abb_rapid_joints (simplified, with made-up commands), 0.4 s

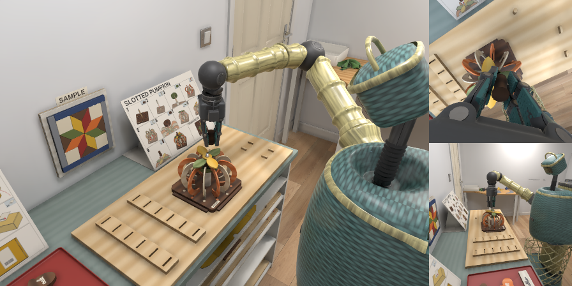R joints 121 37 85 116 -63 -92 -57, 585 -51 208, 1 -1 -100, -71 -70 0, 23. Torso joints 462. Camera 37 721 803, 48 -69 -54, -82 -58 2
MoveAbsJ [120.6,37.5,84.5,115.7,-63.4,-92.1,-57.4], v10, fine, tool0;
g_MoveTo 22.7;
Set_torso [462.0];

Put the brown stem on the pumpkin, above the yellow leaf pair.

MoveAbsJ [117.7,33.8,88.1,115.5,-64.2,-92.7,-77.5], v150, fine, tool0;
g_MoveTo 0.0;
